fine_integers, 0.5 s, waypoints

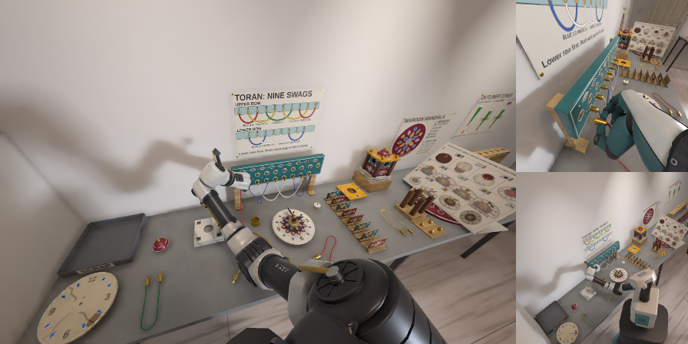R 552 -446 207, 45 -25 -86, -49 -87 0, 1, tips 17 34 106, 18 57 108, 6 45 63, -10 43 56, -22 42 51. Base. Head -45 35. Camera 58 -66 717, 58 -58 -58, -71 -71 0
55216,-44596,20690,28077,-7427,7742,138,1733,3417,10614,1841,5652,10834,625,4458,6295,-1003,4342,5587,-2192,4181,5098,0,0,0,-7843,6101

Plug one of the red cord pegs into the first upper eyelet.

56157,-45198,20790,27680,-8106,7758,0,1802,4401,10201,2043,4653,10139,625,4462,6289,-1033,4282,5596,-2136,4142,5102,3,1,0,-7840,6102
